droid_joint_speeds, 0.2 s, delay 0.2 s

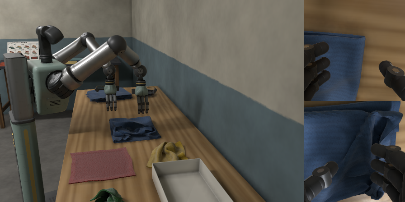R joints 133 26 -137 102 -73 31 -99, 517 -268 129, -8 -21 -97, -32 -92 23, 45, tips 0 -32 145, 23 31 146, 0 31 146, -23 30 146. L joints 124 0 -107 107 -63 28 90, 398 -74 120, 0 0 -100, 33 94 0, 69, tips 0 45 145, 23 -43 146, 0 -42 146, -23 -42 147. Torso joints 615. Base. Camera -249 -1680 674, 49 82 -29, 86 -51 0

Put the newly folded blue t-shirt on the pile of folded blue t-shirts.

[-0.13, -0.23, 0.06, -0.26, 0.00, 0.09, 0.00, 0.64, 0.000, 0.000, 0.000, 0.000, 0.000, 0.000, 0.000, 0.000, 0.000, 0.000, 0.000, 0.000, -0.07, 0.07, -0.03, 0.00, 0.06, -0.05, -0.05, 0.50, 0.000, -0.022, 0.000, 0.000, 0.024, 0.000, 0.000, 0.024, 0.000, 0.000, 0.021, 0.000, 0.000, -0.001, -0.002, 0.00]
